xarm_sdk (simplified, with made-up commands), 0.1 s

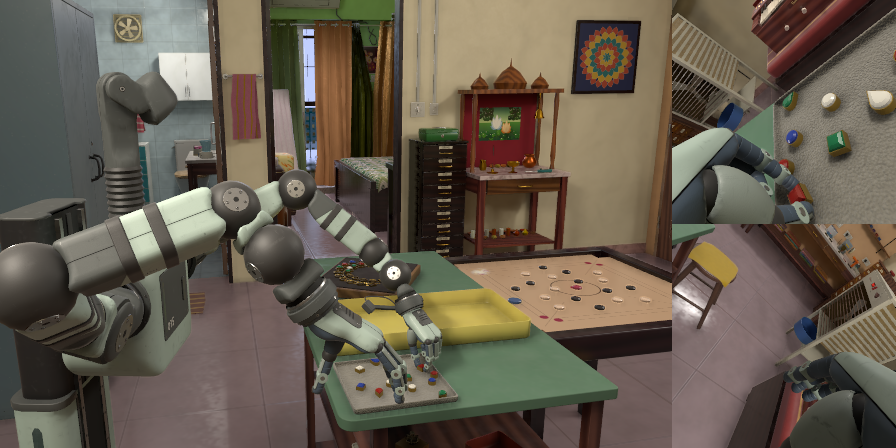R 480 -363 234, 0 1 -100, 100 0 0, 81, tips 13 -10 103, 18 89 104, 3 90 105, -11 90 102. L 614 125 19, 1 -1 -100, -65 76 -1, 4, tips 13 -27 104, 14 -51 105, 6 -36 60, -9 -34 53. Base. Camera 487 -1018 595, -5 97 -23, 100 5 -1
right.set_servo_cartesian([479.8, -363.1, 234.1, -179.8, -0.3, 90.1])
right.set_gripper_position(850)
right.move_thumb(12.5, -10.3, 103.3)
right.move_index(17.8, 89.0, 104.3)
right.move_middle(3.3, 89.6, 105.3)
right.move_ring(-10.6, 89.9, 102.2)
left.set_servo_cartesian([613.6, 124.9, 18.8, -179.4, 0.1, -139.4])
left.set_gripper_position(41)
left.move_thumb(12.6, -27.0, 104.2)
left.move_index(13.9, -50.7, 105.4)
left.move_middle(5.6, -36.3, 59.9)
left.move_ring(-8.6, -33.8, 52.8)
base.move(0.0, 0.0, 0.0)

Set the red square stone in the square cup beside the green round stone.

right.set_servo_cartesian([479.5, -363.1, 234.3, -179.8, -0.3, 90.0])
left.set_servo_cartesian([612.8, 127.7, 36.3, -179.2, -0.1, -136.5])
left.set_gripper_position(0)
left.move_thumb(13.5, -36.5, 102.4)
left.move_index(14.5, -42.8, 103.2)
left.move_middle(5.7, -36.3, 57.6)
left.move_ring(-8.6, -33.8, 50.9)
base.move(0.1, 0.2, 0.0)
